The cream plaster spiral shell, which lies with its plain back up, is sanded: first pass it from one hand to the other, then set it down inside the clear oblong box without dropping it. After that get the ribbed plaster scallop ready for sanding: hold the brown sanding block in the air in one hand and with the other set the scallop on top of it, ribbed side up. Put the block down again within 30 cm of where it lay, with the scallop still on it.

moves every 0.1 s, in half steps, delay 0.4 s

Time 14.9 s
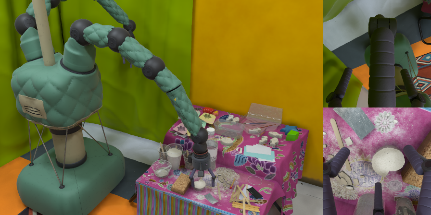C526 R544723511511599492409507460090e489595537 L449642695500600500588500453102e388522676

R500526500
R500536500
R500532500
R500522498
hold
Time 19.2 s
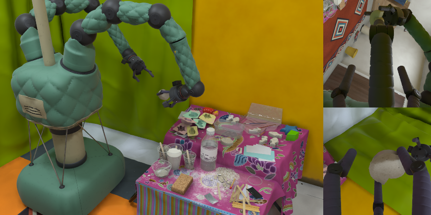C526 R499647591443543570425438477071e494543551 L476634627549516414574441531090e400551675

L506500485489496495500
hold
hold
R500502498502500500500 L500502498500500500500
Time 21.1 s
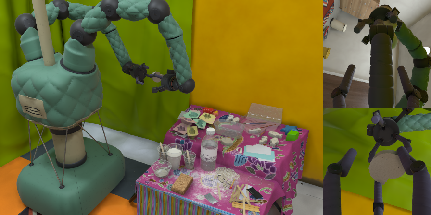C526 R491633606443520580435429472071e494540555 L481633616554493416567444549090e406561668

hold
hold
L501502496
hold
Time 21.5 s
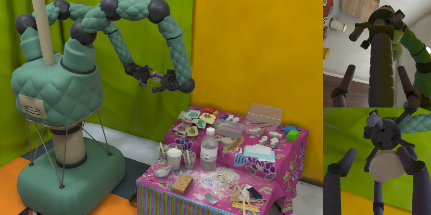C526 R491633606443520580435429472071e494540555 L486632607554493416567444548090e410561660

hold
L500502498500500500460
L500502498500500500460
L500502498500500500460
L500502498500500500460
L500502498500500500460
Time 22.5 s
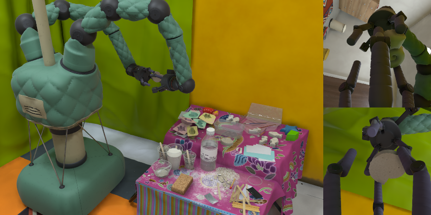C526 R491633606443520580435429472071e494540555 L487632606554493416567444549068e411561660

hold
hold
hold
hold
hold
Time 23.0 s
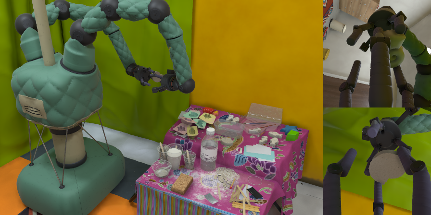C526 R491633606443520580435429472071e494541555 L487632606554493416567444548067e411561660

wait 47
R500504500500500500519
hold
hold
R500502498
hold
hold
R504502493
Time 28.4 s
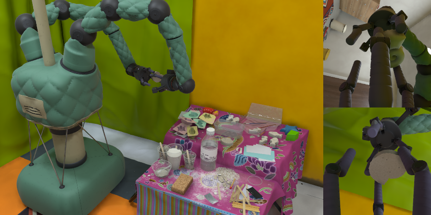C526 R491633606443520580435429472087e494541555 L487632606554493416567444548067e411561660

R527496466499500498500
R555494438497498495500 L498504501502500500500
R579508434489494485500 L491518520514504503500
R585530450483488477500 L481534543529510509500
R585548476479484470500 L472546561540512512500
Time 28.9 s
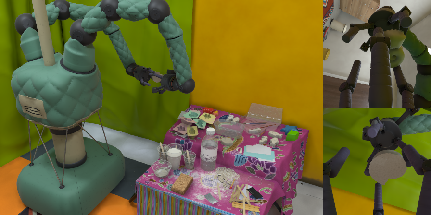C526 R492633605443520580435429472090e494541554 L487632606554493416567444548067e411561660

R582558496476482465500 L468550568548514514500
R579562506475480462500 L467554572550514513500
R576564509473482460500 L466552574550516513500
R576566509473482460500 L466554574550516513500
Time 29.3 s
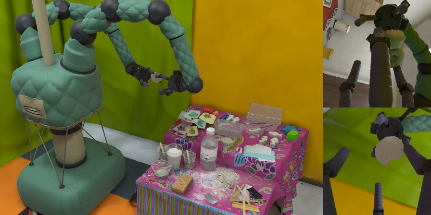C526 R503635597443529576431433473090e495542553 L485635610552501415570442542067e409559664

R576564509473482462500 L466554574550516515500
R578564510475482462500 L466554574552516515500
R578564510475482462500 L468552576552514513500
R578564510475482461500 L466552574550514513500
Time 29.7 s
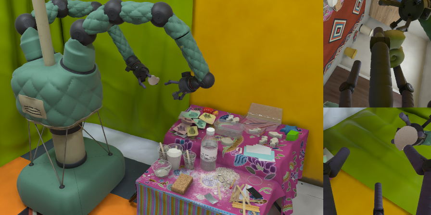C526 R515644597443550565421444474090e498545558 L480643621545527415576439521067e404553670

R578564510473482460500 L466552576550514513500
R578562510473482460500 L466552576550516515500
R578562510473482460500 L466552576552516515500
R579562508473482460500 L468550576552516515500
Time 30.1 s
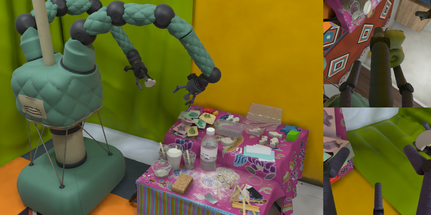C526 R527654599449569551414457473090e500548564 L475651633535552422582442498067e402549673

R578562510475482461500 L468550576552514513500
R578562510475482461500 L468550576550514513500
R578562510475482462500 L466550576550514513500
R578562510473482462500 L465550578550516515500
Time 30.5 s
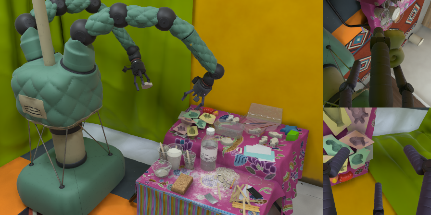C526 R539663600461585535409471469090e501552571 L469659645525573436584451477067e401546674

R580562510473482460500 L465550578552516515500
R580560510473482460500 L467548578552516515500
R580560510475482461500 L468548576552514513500
R578560510475480461500 L468548576552514513500
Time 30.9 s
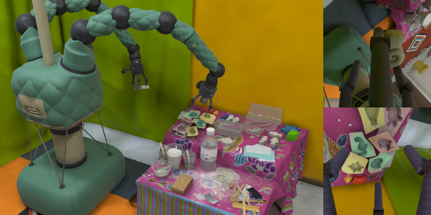C526 R551673602477595520409485462090e502558577 L464667657515589456585466460067e401545673

R574558509475482462500 L469546573548514512500
R554544506480486472500 L478532552537510509500
hold
L495508511
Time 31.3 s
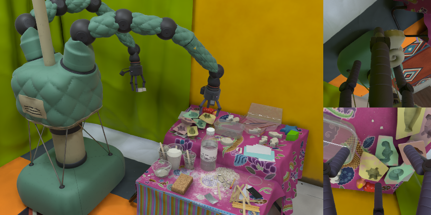C526 R564682604496600504411498455090e502567584 L458674670505598481583485446067e402546672

hold
hold
hold
hold
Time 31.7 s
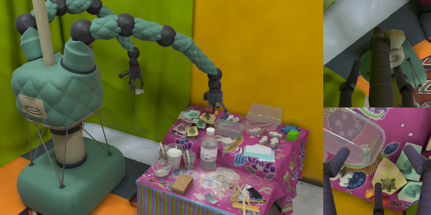C526 R572688605510599494415505448090e501573588 L455679678500600499580499440067e403548671

hold
hold
R499504498
hold
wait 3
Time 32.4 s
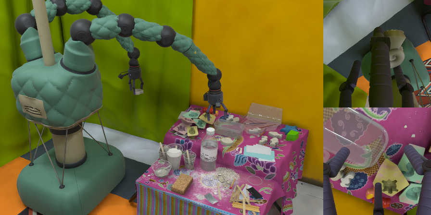C526 R572688605511599494415506448090e501573588 L455679679500600500580500440067e403549671

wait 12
R497522495500498500460
R494542490500496500460
R494560490500496500460
R498562493502496500460
R499546496502498499468
R499528498
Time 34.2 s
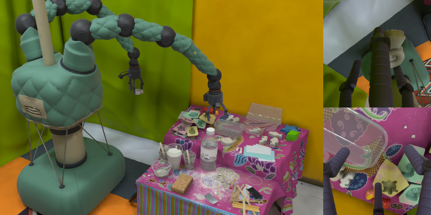C526 R572691604510599494415506447089e501575588 L455679679500600500580500440067e403549671

R500512500500500498500
hold
R500504500
hold
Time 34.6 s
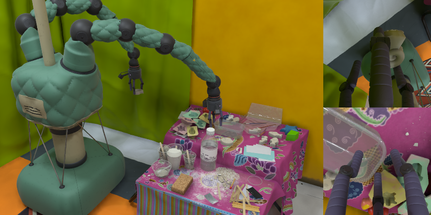C526 R571698603511599495416506446047e500582588 L455679679500600500580500440067e403549671

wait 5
R500502500
hold
hold
hold
hold
R500502498
hold
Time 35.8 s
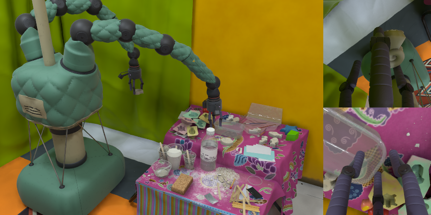C526 R572699604511599495416506446046e500583588 L455679679500600500580500440067e403549671

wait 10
R500502500500500500460
R500502500500500500460
R500502500500500500460
hold
hold
R500502498500500500464
hold
hold
R496488499
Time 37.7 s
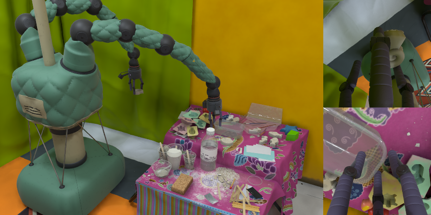C526 R572699604511599494416506446027e500583588 L455679679500600500580500440067e403549671

R487450503500496500500
R473416510500490500500
R441404522500476500500
R407418534500464502500
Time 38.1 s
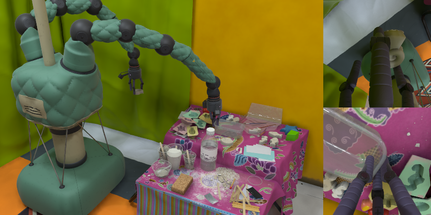C526 R572699604511599494416506446012e500583588 L455679679500600500580500440067e403549671

R379436543501456502500
R368446549501452502500
R363452549501450502500
R361456551500448502500
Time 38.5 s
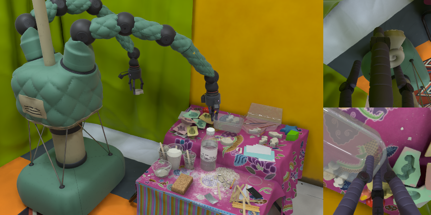C526 R567687606512599495420507440012e500563587 L455679679500600500580500440067e403549671

R359464550500446502500
R358472552500446502500
R358486552501446502500
R359500550502448500500
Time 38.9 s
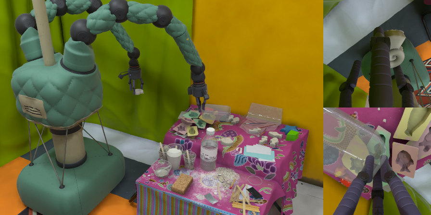C526 R547678613513599498438507422012e495545588 L455679679500600500580500440067e403549671

R361518551500448500500
R361534551500448500500
R365550550500450500500
R368562549502450500500
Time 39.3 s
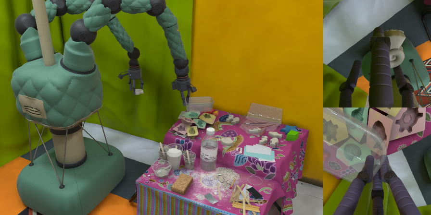C526 R525673622512599502463506407012e487536591 L455679679500600500580500440067e403549671

R370570547502452500500
R373574546502452500500
R373576546502452500500
R373576546502452500500
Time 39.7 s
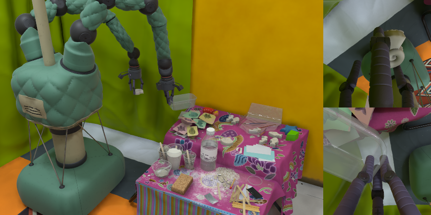C526 R504678630512599504490506401012e478540596 L455679679500600500580500440067e403549671

R373576546502452500500
R382570542502456500500
R414550528502468500500e467544533
R453528515
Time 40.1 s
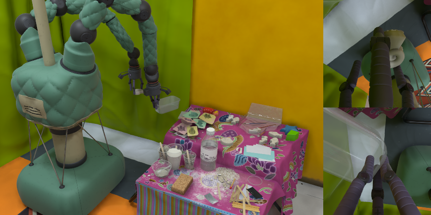C526 R484690638509599507517506402012e470550602 L455679679500600500580500440067e403549671

hold
hold
hold
hold
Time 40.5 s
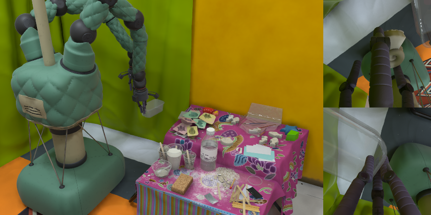C526 R466700644507599509538506408012e463558607 L455679679500600500580500440067e403549671

hold
hold
hold
R500502498500500498500
hold
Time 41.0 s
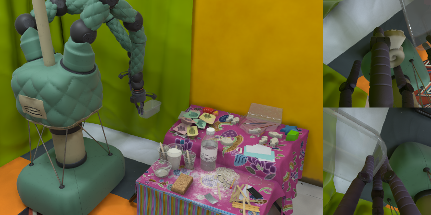C526 R465700645507599510539506408012e463559607 L455679679500600500580500440067e403549671

hold
hold
hold
hold
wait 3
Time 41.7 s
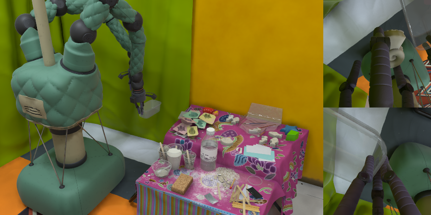C526 R465700644508599510539506408011e463559607 L455679679500600500580500440067e403549671

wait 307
L535518478
L571534458
L600548439
L607556437502502500500
L588568446
L562584460
L535596478
L517598490500500498500
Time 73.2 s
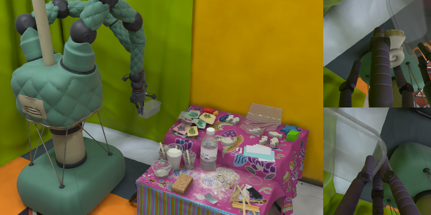C526 R465700644508599510539506408011e463559607 L465684673499600500580501440067e411559663

L505584495
L500564498
L500538500
L500520500
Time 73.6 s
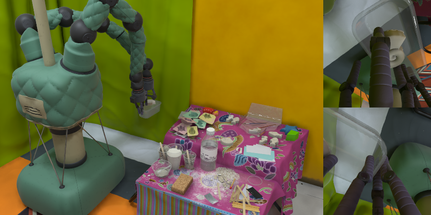C526 R465700645508599510539506408011e463559607 L475697667499600500580501439067e415577656

hold
hold
hold
hold
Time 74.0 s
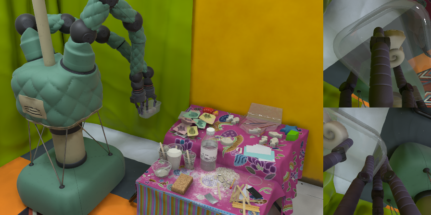C526 R465700644508599510539506408011e463559607 L475706667499600500580501440067e414586654

hold
L500500500
L500500502
hold
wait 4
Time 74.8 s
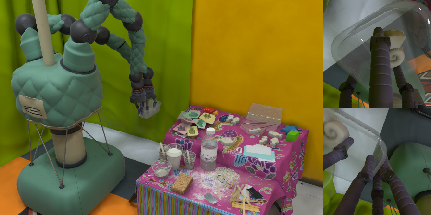C526 R465700644508599510539506408011e463559607 L475707667499600500580501440067e414586654

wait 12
L500500498500500500513
hold
hold
hold
hold
hold
L498486500
L498444500
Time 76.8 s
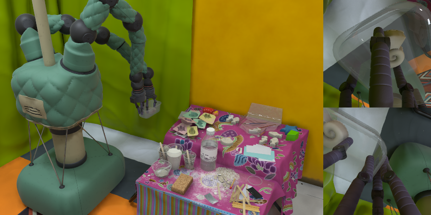C526 R465700644508599510539506408011e463559607 L475707667499600500580500440072e414586654

L500400500
L501372496497500495500
R514492493502506500500 L498378491488502489500
R548472481502518500500 L497410487478504480500
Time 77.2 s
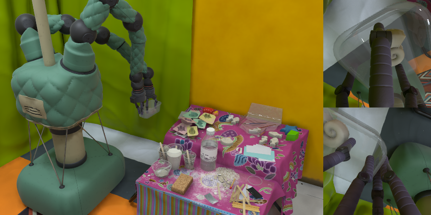C526 R465701644507599510539506408011e463559607 L475706667499600500580500440080e414583655

R585450468500532500500 L496444484472504474500
R607436460500540500500 L496472483467506469500
R617430454500544500500 L498486483466506464500e465474565
R620428452500544500500 L496492483464506462500e464492567
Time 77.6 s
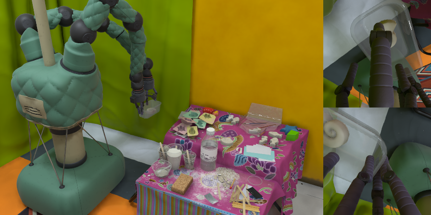C526 R466700644507599510538506408011e464558606 L476688666504600497579496439080e413562659

R622428453500546500500 L498494485464504462500e461502564
R622428453500546500500 L498496485464504462500e456518557
R624432451500546500500 L497494487466504462500e456528551
R626438450500548498500 L498494485464504462500
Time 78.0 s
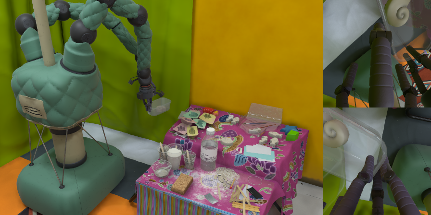C526 R482690638509599508518507402011e472548601 L475682664520596480575472440080e408556668

R629448449500548498500 L500492485465504460500
R631462449500550498500 L500492485465504460500
R633478448500550500500 L498492483465504460500
R635494448500550500500 L498492485465504460500
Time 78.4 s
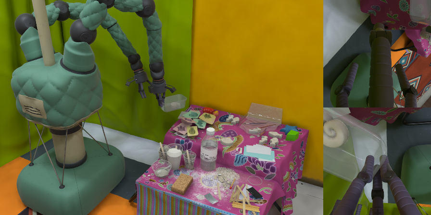C526 R501679631511599506493506400011e481538595 L474681661536585462566448446080e402559676

R635510448500550500500 L498492485465506460500
R636524446500550498500 L498492485465506460500
R636534446500552498500 L498490485465506460500
R635540448500550498500 L496490484464504462500
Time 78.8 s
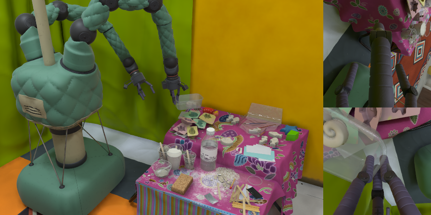C526 R522673623512599502467506406011e490536591 L474680659551567446551426456080e396567681

R633542448500550498500 L494490484464504462500
R633544448500550498500 L493492486464504462500
R626552450500548498500 L494492484464506462500
R610572458500542498500 L493492486464506462500
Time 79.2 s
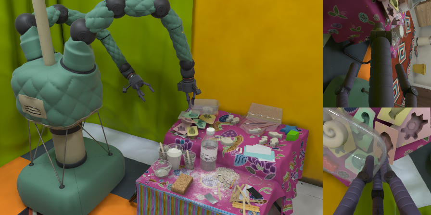C526 R543677615511599499442506419011e497545588 L474678657561544434533410471080e391580684

R583586466499532498500 L493492486469504467500
R551590480 L493496488477504476500
R526576488499510496500 L496498493
R510550494
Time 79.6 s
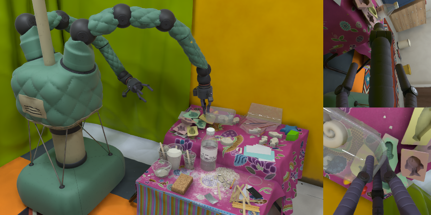C526 R563684607510599496423505437011e502563587 L473676655566518427513402488080e389595682

R502526499 L499500498498500500500
hold
hold
hold
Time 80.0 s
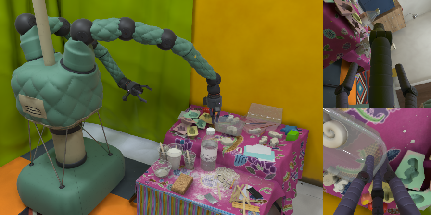C526 R571696604510599495416506446011e502581588 L472676654565500424500400500080e388603679

hold
R500502498500500500540 L500502498500500500514
R500502498500500500540
R500502498500500500540
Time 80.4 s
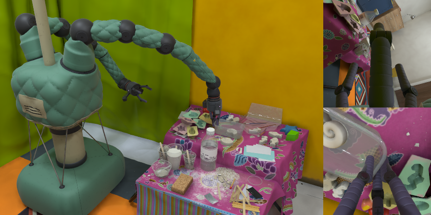C526 R572698604511599495416506446011e501582588 L472675654565500424500400500080e388603679

R500502498500500500540
R500502500500500500540
R498504500500500500540
R500504500500500500536
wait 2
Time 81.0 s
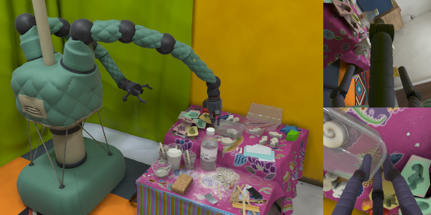C526 R572698604511599495416506446037e501582588 L472675654565500424500400500094e388604679

hold
R499488498
R499450496500498500500
R499424481499494496500
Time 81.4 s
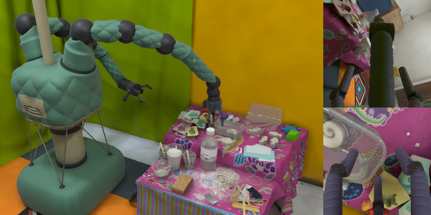C526 R572698604511599494416506446082e501582588 L472675654565500424500400500094e388604679

R496432450498484491500
R491466415495474486500
R491504390494466482500
R501524383495464480500
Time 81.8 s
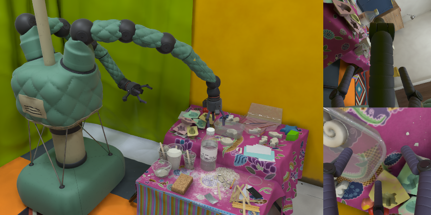C526 R572695604511599494416506446083e502575587 L472676654565500424500400500094e388604679

R521534386495462478500
R545536396495462478500
R574536412495464478500
R582536430494470482500
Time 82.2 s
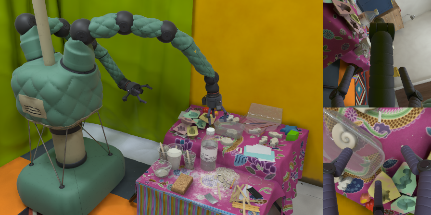C526 R571689591520598494425511435083e502565578 L472675654565500424500400500094e388604679

R561536454493480488500
R532536471
hold
R508516494
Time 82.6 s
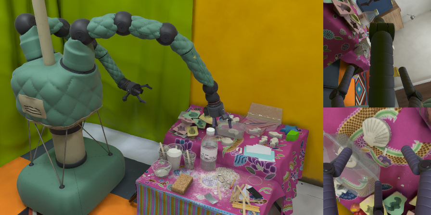C526 R578692576532595498442519421085e503570569 L472675654565500424500400500094e388604679

hold
hold
hold
hold
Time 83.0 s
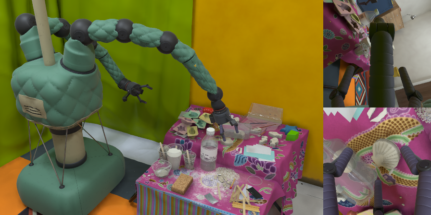C526 R584696572535593498448518417082e503576568 L473676654565500424500400500094e388604679

R502504500
hold
hold
hold
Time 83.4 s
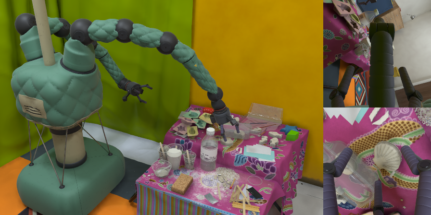C526 R584696571536593497448518417083e503576568 L472675654565500424500400500094e388604679

R506518500502502500500
R511534499502506500500
R509548498
R507550498500504500500
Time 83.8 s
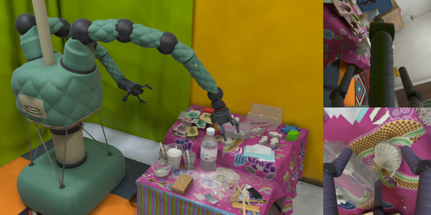C526 R584696572536593497448518417083e503576569 L472675654565500424500400500094e388604679

R502538499
hold
hold
R500506498
